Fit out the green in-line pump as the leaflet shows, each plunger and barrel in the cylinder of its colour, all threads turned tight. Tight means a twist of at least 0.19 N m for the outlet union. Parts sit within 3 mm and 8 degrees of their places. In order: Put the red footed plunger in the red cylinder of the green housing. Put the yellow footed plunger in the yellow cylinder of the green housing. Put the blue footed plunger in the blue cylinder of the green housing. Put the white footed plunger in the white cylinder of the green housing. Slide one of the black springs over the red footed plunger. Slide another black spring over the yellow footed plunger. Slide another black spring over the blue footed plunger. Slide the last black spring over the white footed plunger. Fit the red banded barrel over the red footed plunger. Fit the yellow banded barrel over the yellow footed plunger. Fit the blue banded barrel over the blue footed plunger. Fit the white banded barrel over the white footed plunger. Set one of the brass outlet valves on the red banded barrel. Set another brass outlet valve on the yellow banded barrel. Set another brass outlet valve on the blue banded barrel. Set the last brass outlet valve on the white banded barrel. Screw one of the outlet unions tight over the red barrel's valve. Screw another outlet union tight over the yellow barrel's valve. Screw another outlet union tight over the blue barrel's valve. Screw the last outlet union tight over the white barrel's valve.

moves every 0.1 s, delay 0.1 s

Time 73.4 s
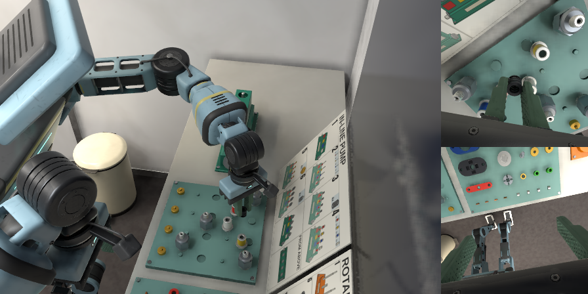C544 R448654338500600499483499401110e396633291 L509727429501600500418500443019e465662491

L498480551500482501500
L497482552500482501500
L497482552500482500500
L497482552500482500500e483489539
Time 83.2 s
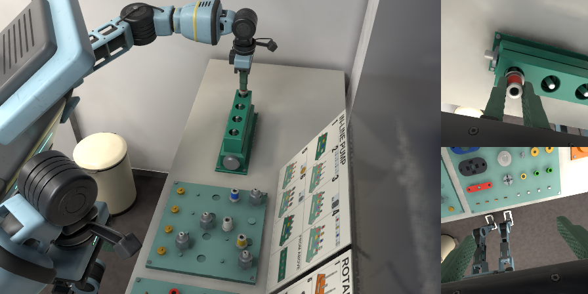C544 R448654338500600499483499401110e396633291 L515713541500600500483500401021e437657546

L500516500
L500514500
L500508500
L500503500500500500513
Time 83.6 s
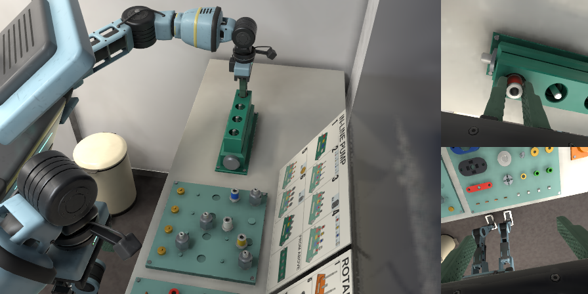C544 R448654338500600499483499401110e396633291 L515720541500600500483500401021e437660546

hold
hold
hold
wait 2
L500488499
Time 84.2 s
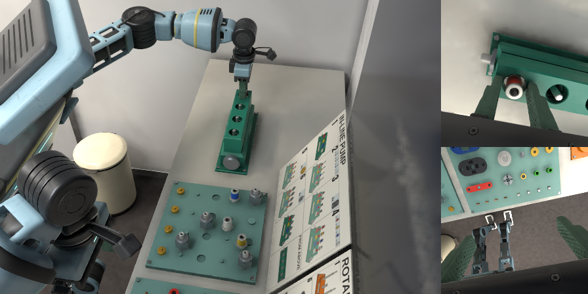C544 R448654338500600499483499401110e396633291 L515720541500600500483500401034e437660546

L500477496500500500503e500489499
L499478481e499487499
L498486463
L497495452
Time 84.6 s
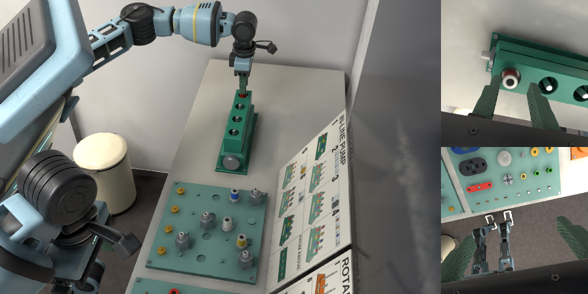C544 R448654338500600499483499401110e396633291 L515713538500600500483500401037e437657546

L497499448
L497503447
L497503447
L497503447e514496485
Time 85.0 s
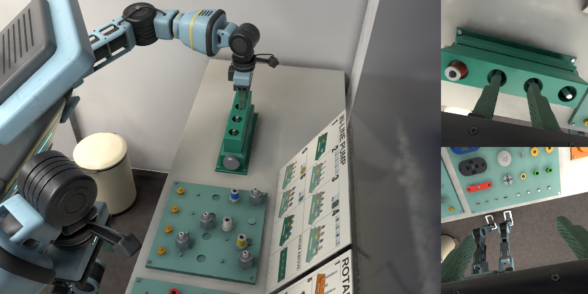C544 R448654338500600499483499401110e396633291 L513712516500600500483500401037e441656543

L497503447e515494482
L498503447e516496480
L498504448e516497478
L497505448
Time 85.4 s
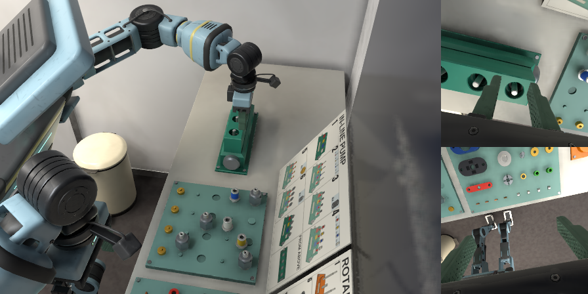C544 R448654338500600499483499401110e396633291 L512713496500600500483500401037e447654535

L498505447
L497509447
L498510448e517500468
L498511449
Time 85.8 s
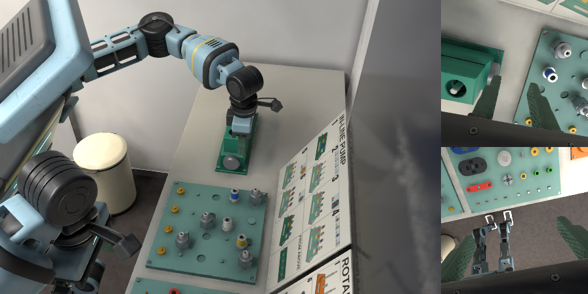C544 R448654338500600499483499401110e396633291 L511716470500600500483500401037e455655523

L498511448
L498512448
L498512449
L497512449e510504459
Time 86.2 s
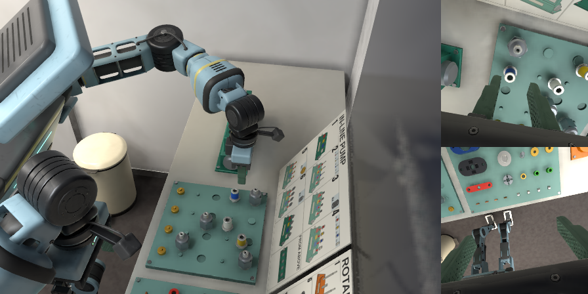C544 R448654338500600499483499401110e396633291 L510721447500600500483500401037e462656508

L497512448e508504456
L498511451e506506455
L498510454
L498509464
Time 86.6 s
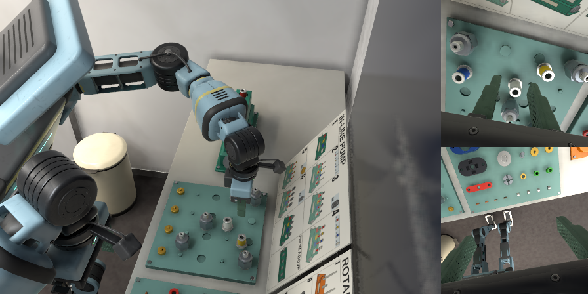C544 R448654338500600499483499401110e396633291 L509726425500600500483500401037e465659489

L499506474
L500503487
L500502496
hold
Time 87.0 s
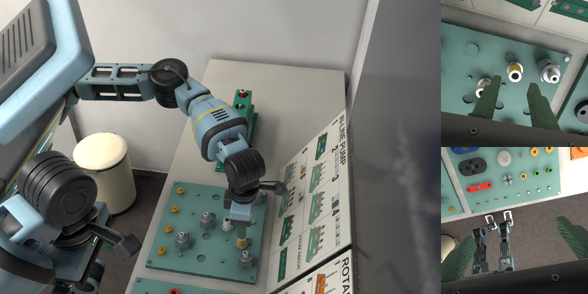C544 R448654338500600499483499401110e396633291 L508729413500600500483500401037e466662477

hold
L500508500
L499517500
L499521500
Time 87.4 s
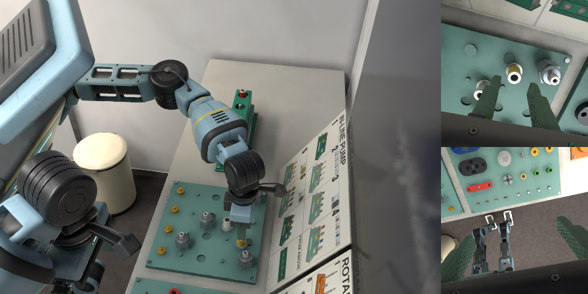C544 R448654338500600499483499401110e396633291 L508732413500600500483500401037e466662477

L500520500
L501517500
L500512500
L500506500
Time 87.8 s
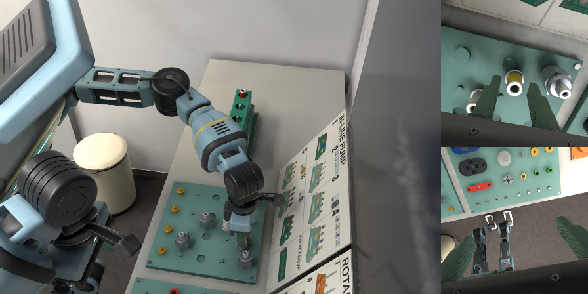C544 R448654338500600499483499401110e396633291 L508740413500600500483500401037e466667476

hold
hold
L500500500500500500463
hold
hold
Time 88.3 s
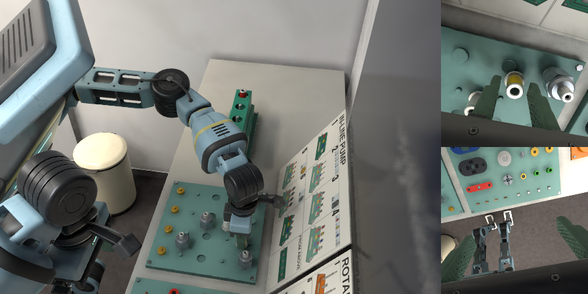C544 R448654338500600499483499401110e396633291 L508741413500600500483500401034e466668476

hold
hold
hold
L500493500
L500483500e500487502
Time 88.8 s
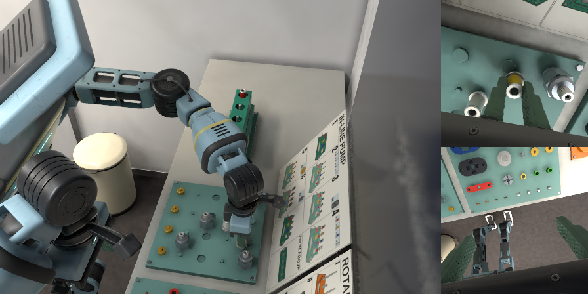C544 R448654338500600499483499401110e396633291 L508741413500600500483500401021e466668476

L500470500
L499462502
L499460512
L500464524
